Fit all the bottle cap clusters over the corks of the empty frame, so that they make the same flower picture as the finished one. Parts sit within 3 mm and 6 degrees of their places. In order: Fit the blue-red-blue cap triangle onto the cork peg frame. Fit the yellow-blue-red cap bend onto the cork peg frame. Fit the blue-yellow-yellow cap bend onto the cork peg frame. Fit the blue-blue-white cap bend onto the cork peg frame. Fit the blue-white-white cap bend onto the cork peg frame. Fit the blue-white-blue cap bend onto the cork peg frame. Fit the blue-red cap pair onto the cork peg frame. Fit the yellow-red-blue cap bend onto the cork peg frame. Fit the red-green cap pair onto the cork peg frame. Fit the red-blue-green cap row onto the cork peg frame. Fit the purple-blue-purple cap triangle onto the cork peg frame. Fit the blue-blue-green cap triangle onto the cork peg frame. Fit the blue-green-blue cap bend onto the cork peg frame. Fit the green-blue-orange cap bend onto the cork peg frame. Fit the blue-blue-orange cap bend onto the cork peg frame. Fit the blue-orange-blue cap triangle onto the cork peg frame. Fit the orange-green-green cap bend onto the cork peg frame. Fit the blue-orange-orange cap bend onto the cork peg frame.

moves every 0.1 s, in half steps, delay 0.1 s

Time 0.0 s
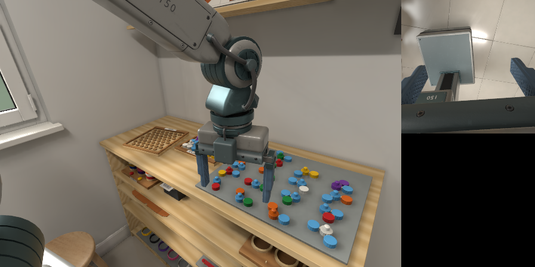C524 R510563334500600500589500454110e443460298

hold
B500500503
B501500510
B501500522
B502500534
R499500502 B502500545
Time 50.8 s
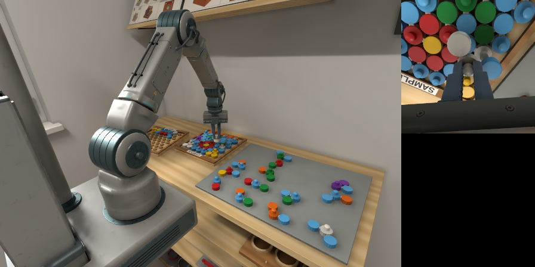C524 R507606487500600500598500481012e481489428

R393500585500562500500
R394500583500564500500
R396500584500564500500
R396502584500562500500
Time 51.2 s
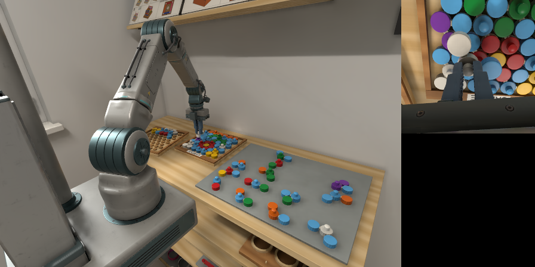C524 R485606504500600500581500441012e465493438

R396502584500562500500
R397502583500562500500
R405504577500558500500
R419508567500550500500
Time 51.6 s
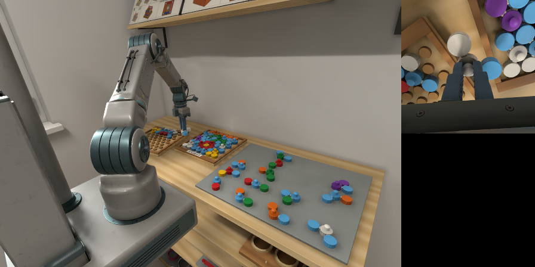C524 R464606521500600500549500413012e450503447

R444514547502534501500
R467518527502520501500
R485514511502510501500
hold
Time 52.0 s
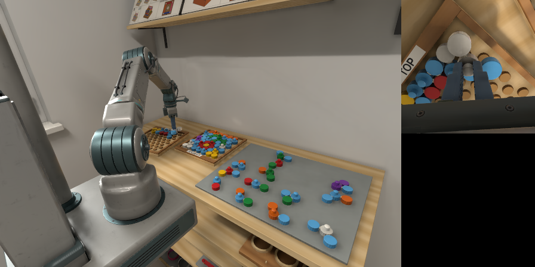C524 R451609531500600500525500403012e442512453

hold
hold
hold
hold
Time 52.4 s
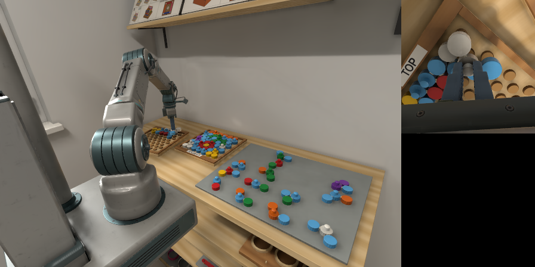C524 R450610532499600500523500403012e442513453

R503514500
R504528498
R503536500
R500530500
R500522500
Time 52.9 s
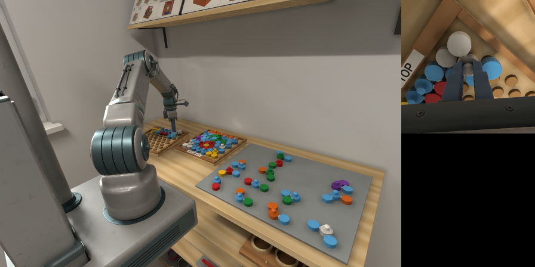C524 R451614532500600500523500403012e442515454

R500514500
R500508500
hold
hold
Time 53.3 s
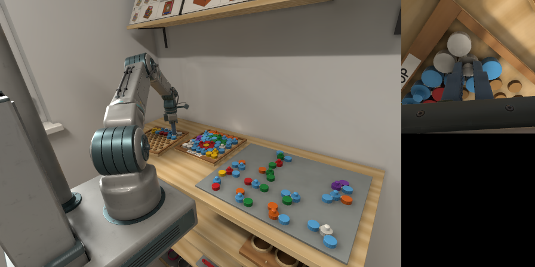C524 R451617532500600500523500403012e442517455

R500502500500500500510
R501502498500500500508
hold
hold
